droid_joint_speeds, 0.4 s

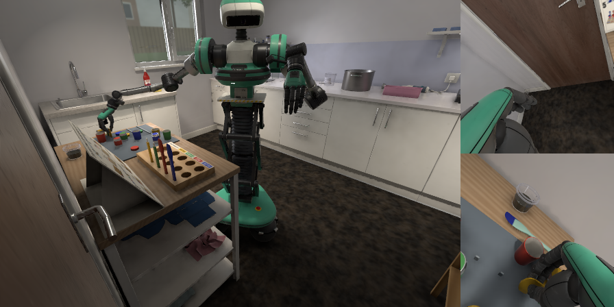R joints -14 56 39 51 69 -51 -30, 276 -788 909, 0 -1 -100, 86 -51 1, 1, tips 15 39 124, 24 55 125, 6 55 125, -10 40 61, -21 40 55. L joints 19 40 0 132 39 -104 27, 420 267 1128, 0 0 -100, -100 0 0, 96, tips 15 12 123, 21 -106 124, 4 -106 125, -13 -107 122, -28 -104 102. Torso joints 376. Base. Camera 1271 239 1347, -86 -22 -46, -23 97 -3

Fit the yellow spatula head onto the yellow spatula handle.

[-0.41, -0.07, 0.25, 0.84, -0.30, -0.23, 0.74, 1.00, 0.000, 0.000, 0.000, 0.000, 0.000, 0.000, 0.000, 0.000, 0.000, -0.001, 0.002, -0.006, -0.001, 0.002, -0.006, 0.01, 0.00, -0.01, -0.01, 0.00, 0.00, 0.00, 0.00, 0.000, 0.000, 0.000, 0.000, 0.000, 0.000, 0.000, 0.000, 0.000, 0.000, 0.000, 0.000, 0.000, 0.000, 0.000, 0.000, 0.000, 0.000, 0.000]
